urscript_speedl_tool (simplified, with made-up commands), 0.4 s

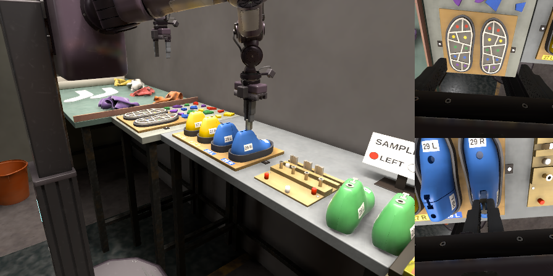R 143 276 932, 2 100 1, 59 0 -81, 9. L -220 101 1427, 0 100 0, 59 0 -81, 110. Base. Camera 430, 0 35 94, 100 0 0

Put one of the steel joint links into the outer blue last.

right: speedl(in_tool([-0.005, -0.001, 0.025, 0.00, 0.00, 0.00]), a=5)
right: rq_move(255)
left: speedl(in_tool([-0.001, -0.001, 0.000, 0.00, 0.00, 0.00]), a=5)
left: rq_move(0)
set_base([0.000, 0.000, 0.000])
